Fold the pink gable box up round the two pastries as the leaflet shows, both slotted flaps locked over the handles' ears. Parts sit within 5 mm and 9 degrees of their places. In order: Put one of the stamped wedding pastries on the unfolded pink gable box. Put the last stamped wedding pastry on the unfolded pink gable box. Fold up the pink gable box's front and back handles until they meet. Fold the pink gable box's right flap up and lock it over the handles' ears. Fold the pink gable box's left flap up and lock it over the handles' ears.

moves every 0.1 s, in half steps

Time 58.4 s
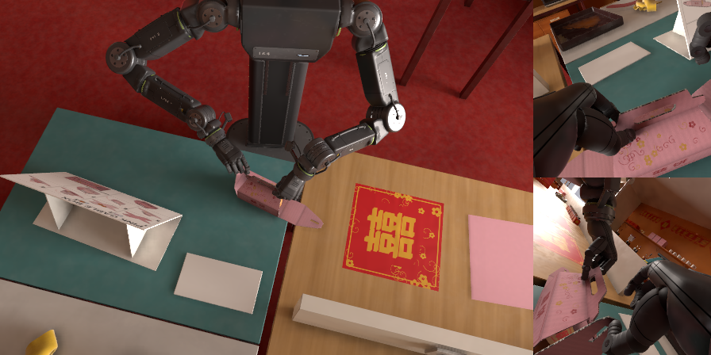C565 R494802390534586462557449436023t513515590i513564592m505536563r492534556l482533550e404768463 L520812380464590524537490592000t516465603i515454606m505462552r491464547l482465542e604787435

hold
hold
R510498497 L503506506498500500500
R517498494498500498500 L503504506496500503500
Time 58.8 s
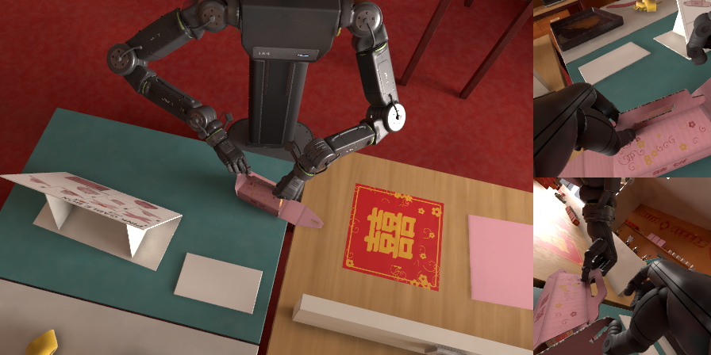C565 R495802390535586462557449436023t513515590i513564592m505536563r492534556l482533550e405768463 L520812380464590523537491593000t516465603i515454606m505462552r491464547l482465542e604787435

R521500493 L503506508496500503500
R518500496498500498500 L503506506496500503500
hold
R506500499
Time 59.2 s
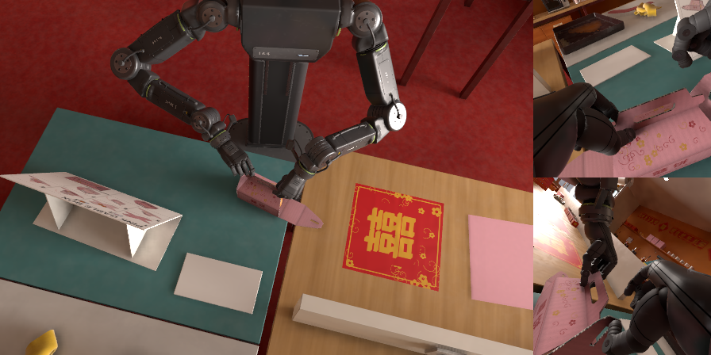C565 R498802389535585461557447437023t513515590i513564592m505536563r492534556l482533550e407771462 L521812380462590521537494593000t516465603i515454606m505462552r491464547l482465542e605788437

hold
hold
hold
R506500499e501498492 L503504506496500501500
R512500496 L503504508492500503500
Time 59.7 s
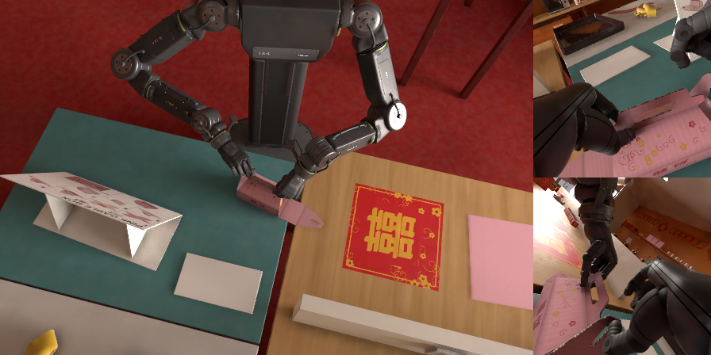C565 R498802388535585461557447437023t513515590i513564592m505536563r492534556l482533550e407771461 L521812380462590520537495593000t516465603i515454606m505462552r491464547l482465542e605788437

R519500493
R523500491
R523504491
R523504491
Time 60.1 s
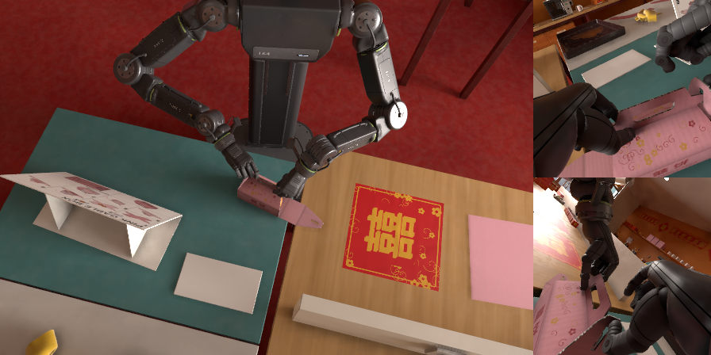C565 R501802387535585461557447437023t513515590i513564592m505536563r492534556l482533550e409773459 L521812381461590517537498593000t516464602i515453606m505462552r491464547l482465542e606789439

R519504493
R515504494
R510504497
hold
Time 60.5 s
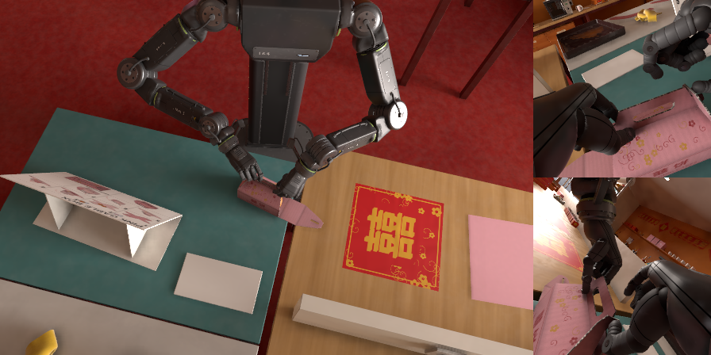C565 R504803385535585461557447437023t513514590i513564592m505536563r492534556l482533550e412775457 L521812381461590517537498593000t516464602i515453606m505462552r491464547l482465542e606789439

R500500502 L500502502
R497496505t501500501 L500498502
R495496505
hold
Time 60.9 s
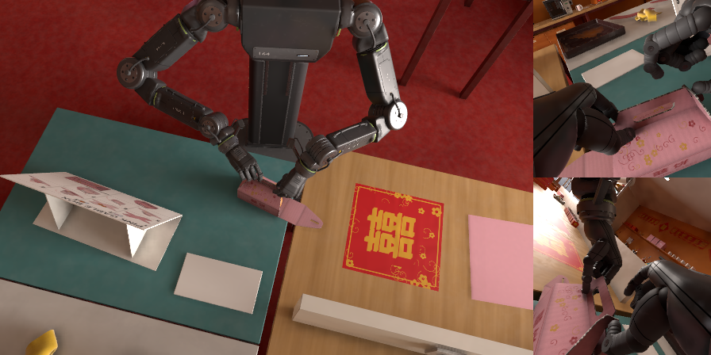C565 R504803386535585461557447437023t514514591i513564592m505536563r492534556l482533550e411775457 L521812381461590518537498593000t516464602i515453606m505462552r491464547l482465542e606788438

Lt502491496i501511496
Lt500497499i500507498
Rt499500500
hold
Lt501501501i500501500m500500501
Lt500513503i499484502m500500502r500500501l500500501
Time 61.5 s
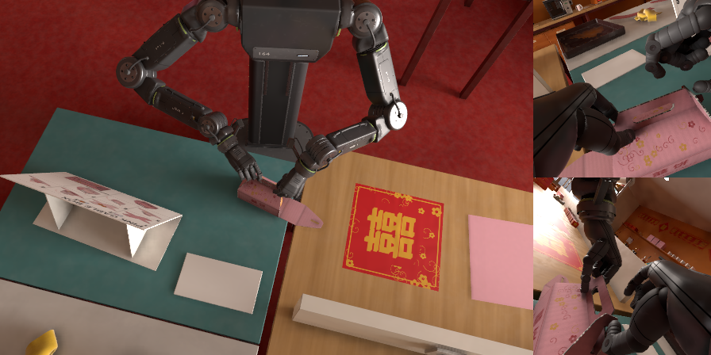C565 R503803386536585461557447437023t513515591i513564592m505536563r492534556l482533550e411775457 L521812381461590518537498593000t515466603i514452606m505462553r491464547l482465542e606788438

Lt499527503i499468500m500501506r500502502l501501503
Lt498539500i499464498m500501507r500500504l501502503
Lt498532498m500500503r500501507l500501503
Li500487497m500500502l500501502
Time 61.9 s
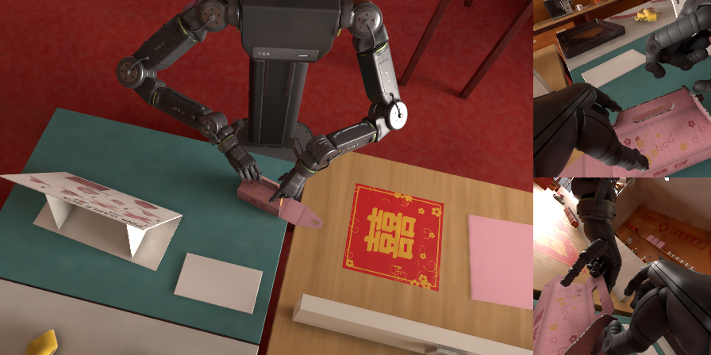C565 R503803386535585461557447437023t513515591i513564592m505536563r492534556l482533550e411775457 L521812381461590518537498593049t513502605i512416606m505463559r491465552l482467546e606788438

Lt499509498m500500503l500500502
hold
L504496501t500495501i500503501m500500504l500500503
R495494505 L514480496t500491499i500508500
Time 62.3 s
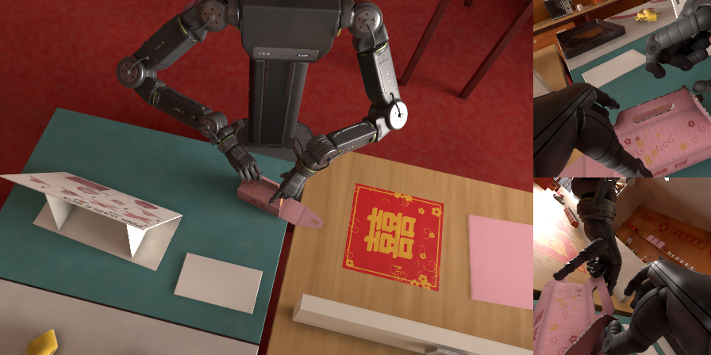C565 R503803386535585461557447437023t513515591i513564592m505536563r492534556l482533550e411775457 L521811381461591517537498593058t513509604i512412604m505464560r491466555l482467548e606788438

R489488508 L525464490t500487494i500512494
R487484510505500503500 L534454483496508499500t500488488i500512489
R491484511507500507500 L538458483494518497500t500490488i500510488
R495488511514500512500 L538470481489530493500t501490492i501510492
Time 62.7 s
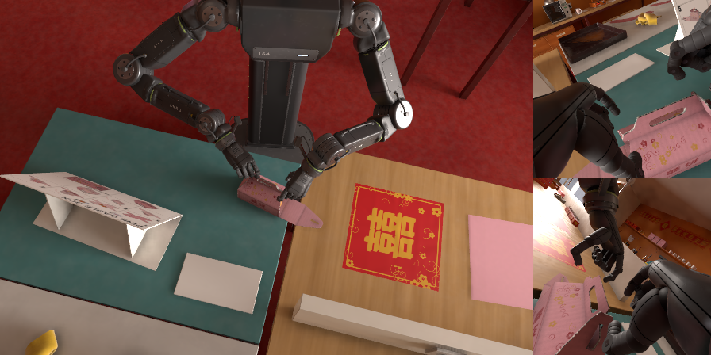C565 R501801387534586463557450436023t513515591i513564592m505536563r492534556l482533550e409772457 L526805378463591517541499591033t513492594i513429595m505463563r491466555l482467550e610785436

R499492508518500516500 L536484483487538492500t500496499i501503500m500500499l501500500
R501492506521500519500 L534490481486542490500t500501499i500499499
R501494506521498519500 L532494483486544490500t500498499i500502499
R501494508521498519500 L532496483486546490500t500492497i501509496m500500499r500500499l500500499
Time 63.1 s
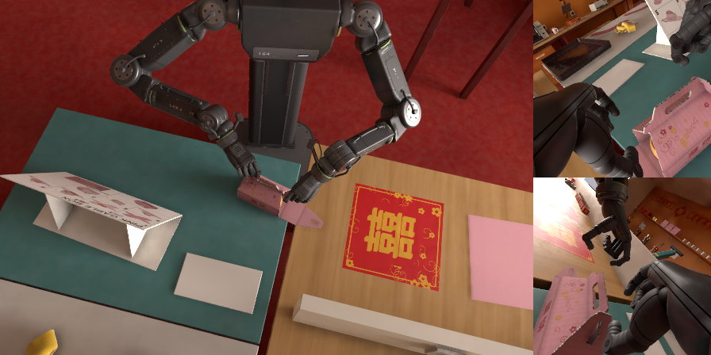C565 R501800388525593473562463431023t513515591i513564592m505536563r492534556l482533550e409768452 L532803375472594518561503579028t513489591i513433592m505463562r491466555l482467550e614779433

R503494508521500519500 L532500483484546490500t500501499i500499499m500500501r500501500l500500501
R503494508521500519500 L530502484485544492500t500500499i500501500m500500501l500500501
R503494506521500519500 L532508483485544492500t500501500i499498501r500500501
R503494506521500519500 L536518481485544494500t501499500i500501500
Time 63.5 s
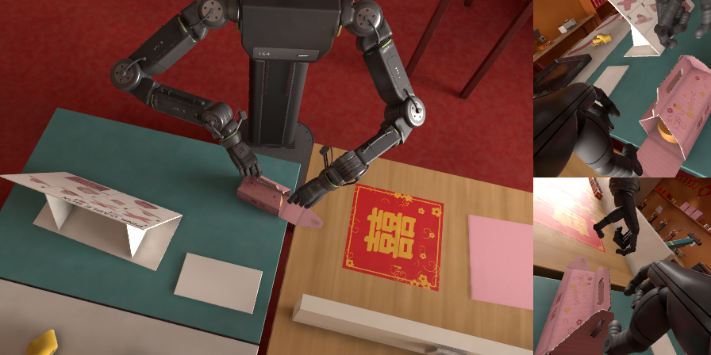C565 R501800389514598485565479427023t513515591i513564592m505536563r492534556l482533550e411766446 L538804371482597516580505559024t513486590i513436591m505463563r491467555l482467550e615775431

R503496506521500519500 L541532478484544498500
R503496506521500521500 L543542476484544500500t500500501
R503496506521500519500 L543550476484544500500t499500500
R503496506521500519500 L543554476484546500500
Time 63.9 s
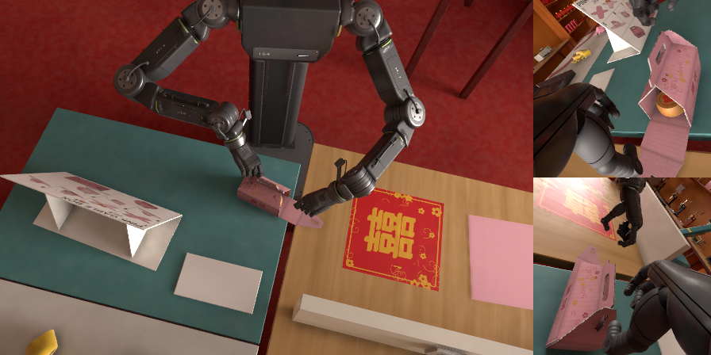C565 R501799391503600498567496426023t513515591i513564592m505536563r492534556l482533550e415764439 L545811367486598511593509535023t514486591i513436591m505463563r492466556l482467551e614775430

R503498506521500519500e524478456 L543554476482546501500
R503502506519498518500 L541554478482546501500
R503508506514500514500e516476468 L539554478484544500500e474486473
R501514506509500509500e509484481 L534560481486538500500e472484470
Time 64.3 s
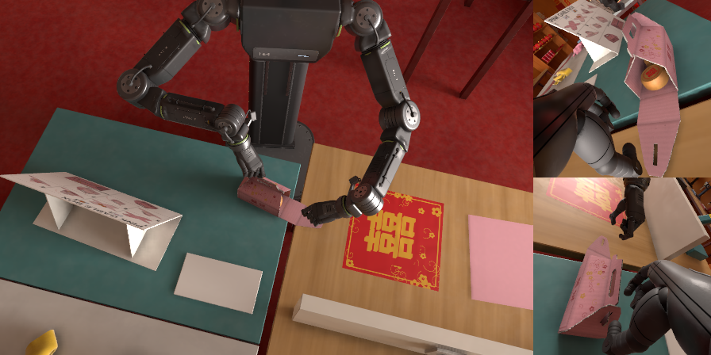C565 R501800392492599509567512426023t513515591i513564592m505536563r492534556l482533550e419761433 L552821362487599505599512508023t513486590i513436591m505463563r492466556l482467551e610775427

R501518504e503486490 L528566486488530500500e470484470
R500516502e499490496 L517570492492518499500e467496478
R500514502e499492496 L508566497
R500512502 L502552502
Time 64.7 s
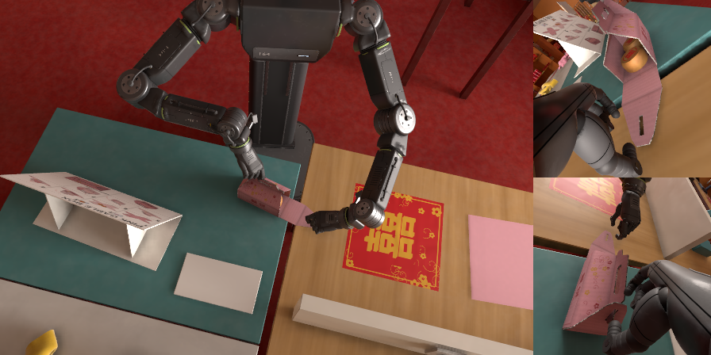C565 R501803392490599511566514426023t513515591i513564592m505536563r492534556l482533550e419759431 L556832360487599502599513493023t513486590i513436591m505463563r492466556l482467551e605774423

R500510502 L501536504
R498510502i500501500
L500508502
Ri499502501
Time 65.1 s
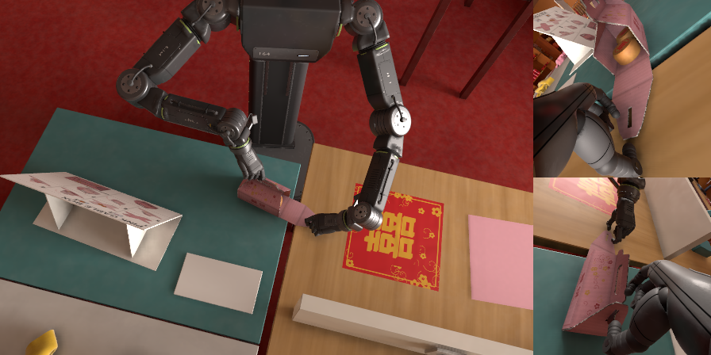C565 R501803392491599510566514426022t513515591i514563590m505536563r492534556l482533550e419759431 L556837360488599501599512493023t513485590i513436591m505463563r492466556l482467551e602775423

Ri499502502
Ri499502503 Lt500500501
hold
Ri499502503 L496500503500502500500
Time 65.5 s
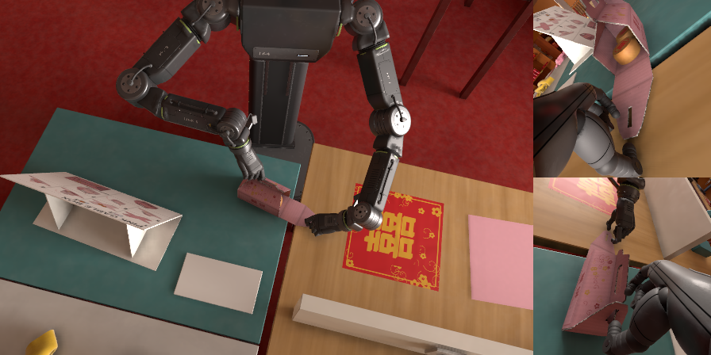C565 R501803392491599510566513426022t513515591i514563590m505536563r492534556l482533550e419759431 L556837360488599501599512493023t513485590i513436591m505463563r492466556l482467551e602775423

R501508504i499503503 L495500505
L491500505
L489500508
L489500508
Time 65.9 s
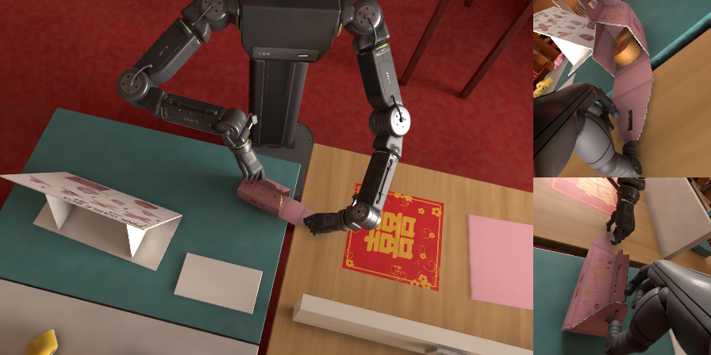C565 R501803392491599510566513426022t513515591i514563591m505536563r492534556l482533550e419759431 L555837360488599501599512492023t513485590i513436591m505463563r492466556l482467551e602775423

L491498507
Ri499504503 L495496505
L495490505
L496478503t502500500
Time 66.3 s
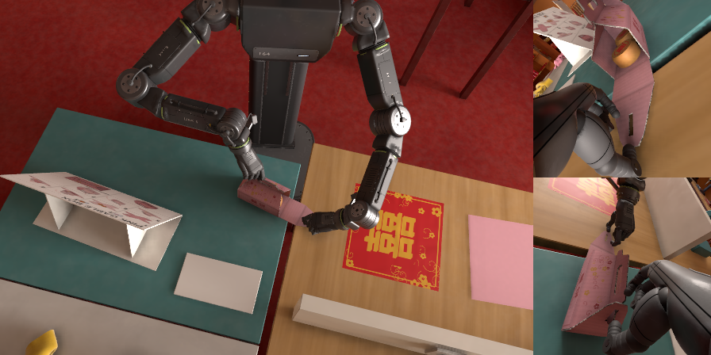C565 R501803392491599510566513426022t513515591i514563591m505536563r492534556l482533550e419759431 L554837361488599501599512492024t512486591i513436591m505463563r492466556l482467551e603776424

R499510504i499505503 L496468503t502499500
L496472503
L498486502t502498499
Ri499505503 L500506502
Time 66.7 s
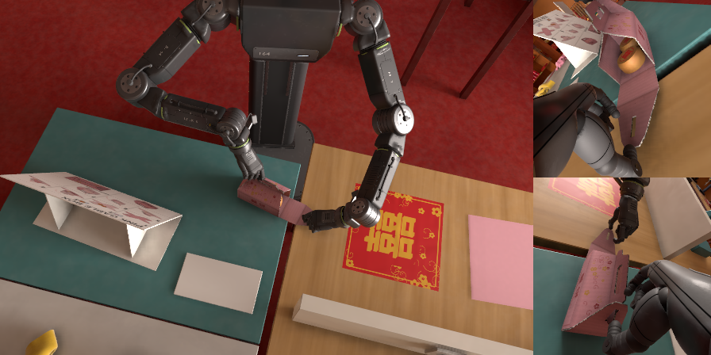C565 R501803392492599510566513426022t513515591i513563591m505536563r492534556l482533550e418759431 L553832361488599501599512492024t513487591i513436591m505463563r492466556l482467551e604775424

Ri499505503 L502518502
L504518501t502498499
Ri499506503 L506512499
L508504497
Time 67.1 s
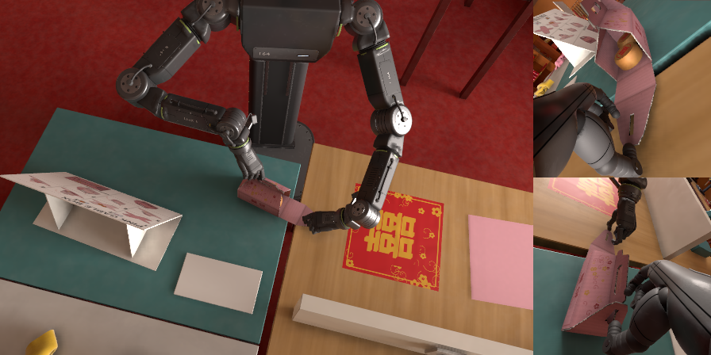C565 R501803392492599510566513426022t513515591i513563591m505536563r492534556l482533550e418759431 L554835361488599502599512492023t513485590i513436591m505463563r492466556l482467551e603775424

L510504497
L508506497
Ri499506503 L504510499t499500500
hold
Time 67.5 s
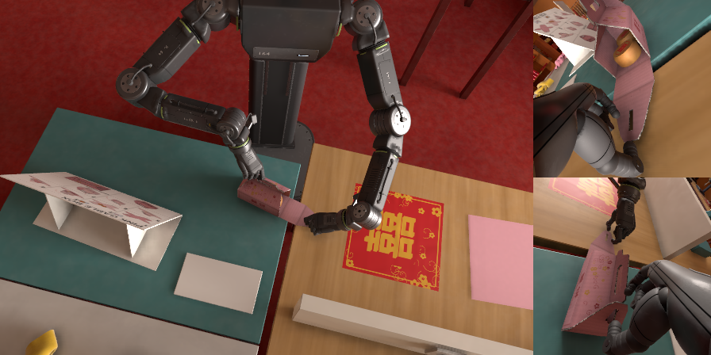C565 R501803392492599510566513426023t513515591i513564591m505536563r492534556l482533550e418759432 L555836360488599501599512492022t515485590i513436591m505463563r492466556l482467551e602775423

hold
Lt499501500
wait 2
L498498502500500502500
L496496503501500504500
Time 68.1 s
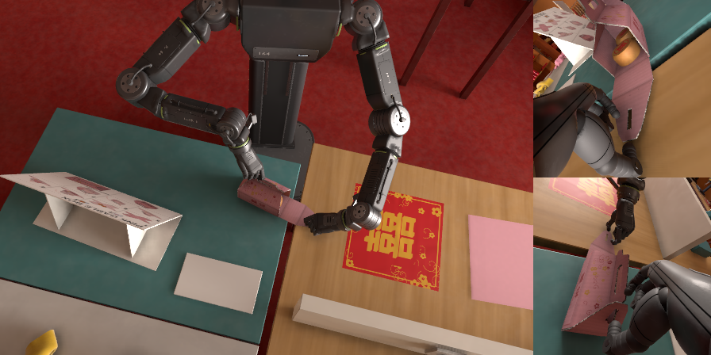C565 R501803392492599510566513426023t513514591i513564591m505536563r492534556l482533550e418759432 L555837360488599501599512492023t513485590i513436591m505463563r492466556l482467551e602776423

L491498505
L489498508
L493494505
L497484505
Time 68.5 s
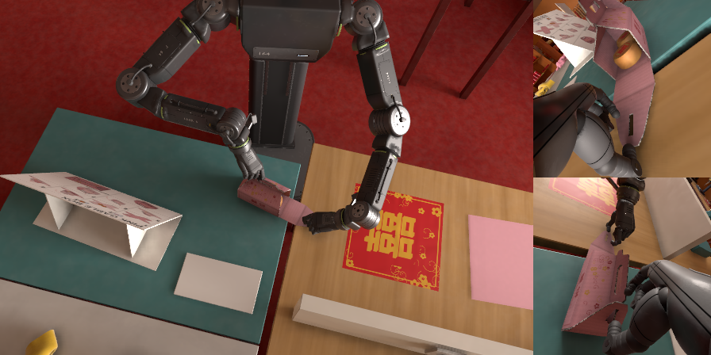C565 R501803392492599510566513426023t513514591i513564591m505536563r492534556l482533550e418759431 L554836361487599502599513492024t513486590i513436591m505463563r492466556l482467551e602776424

Ri499507503 L495458505500500502500t501499500
L489432506501500504500
L481412511499500508500
L472406516500500514500t502498500e533482505
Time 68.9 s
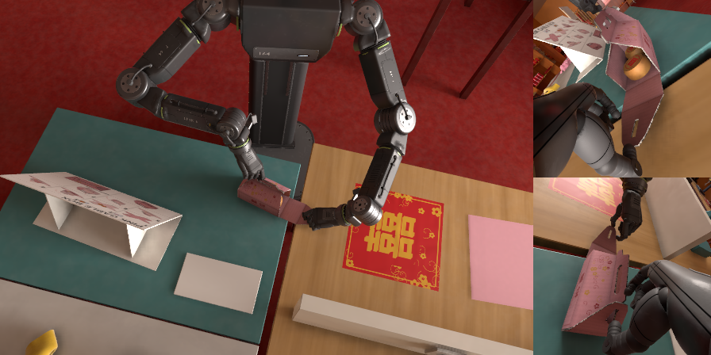C565 R501803392492599510566513426023t513514591i513564591m505536563r492534556l482533550e418759432 L552827362485599501599515492024t513486591i513436591m505463563r492466556l482467551e607774425

R501508504 L463406521501500524500e527488508
L453412527504500532500e520498511
L446422530506500540500
L440432535504500542500
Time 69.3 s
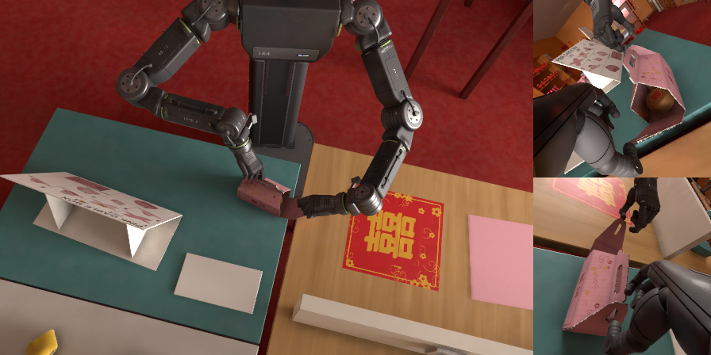C565 R501803392491599510566513426023t513514591i513564591m505536563r492534556l482533550e418759431 L544811366469595502595531493023t514485591i513436591m505463563r492466556l482467551e611773427

L434444535503500538500
L431456538502500530500
L430472536503500522500t499500500
L434484535502500516500
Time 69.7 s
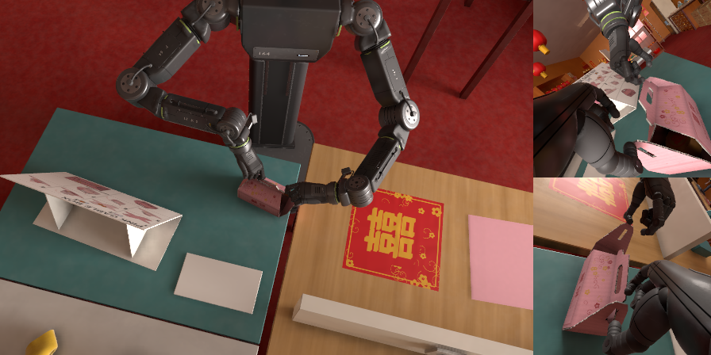C565 R501803392491599510566513426023t513514591i513564591m505536563r492534556l482533550e419759431 L532803372452588504587548493022t514485591i513436591m505463563r492466556l482467551e610778430

L442492530501500510500t499501500
L449498527501500508500
L459502522
L468502519
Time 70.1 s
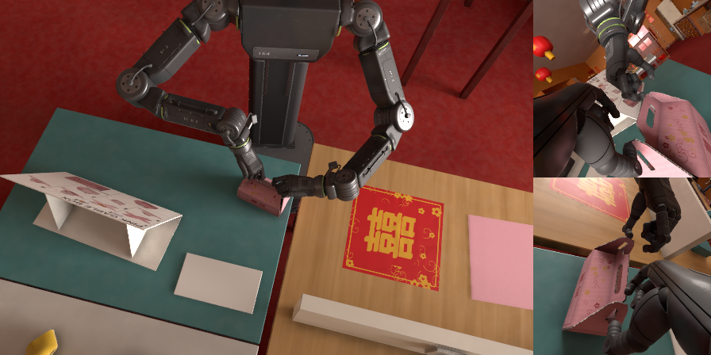C565 R501803392491599510566513426023t513514591i513564591m505536563r492534556l482533550e419759431 L522802377448585504585552494023t513486591i513436591m505463563r492466556l482467551e607781431

L474504514
L479506511e494500497
L483506508
L487504508
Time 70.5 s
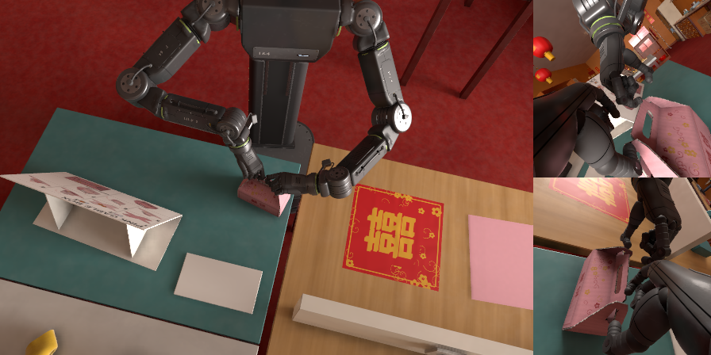C565 R501803392491599510566513426023t513514591i513564591m505536563r492534556l482533550e419759431 L518803379448585504585553494023t513486591i513436591m505463563r492466556l482467551e606781430

L491504505t500499500
L497502505
L502498500
L506496499t501499500
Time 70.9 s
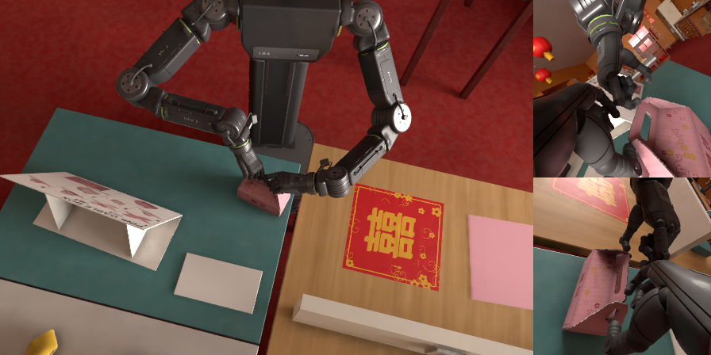C565 R501803392491599510566513426023t513514591i513564591m505536563r492534556l482533550e419759431 L517803379448585504585553494023t513486591i513436591m505463563r492466556l482467551e606782431

L506496497
hold
hold
hold
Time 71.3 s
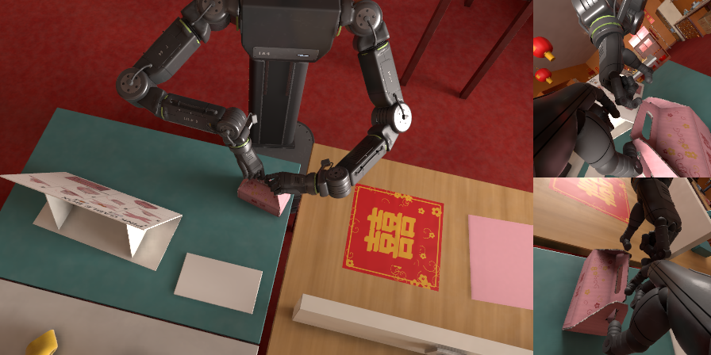C565 R501803392491599510566513426023t513514591i513565591m505536563r492534556l482533550e419759431 L518803379447585504585553494023t514485591i513436591m505463563r492466556l482467551e606781430

R500492502 L516490498t499503500i499497500
R498476502t500497499i499509503 L533482493500498498500t499508503i499491504
R488464500495502497500t500492503i499516505 L566480495499492492500t499513509i499486511
R471460498489506493500t500488509i500517508 L591484501500486484500t500514512i500484513
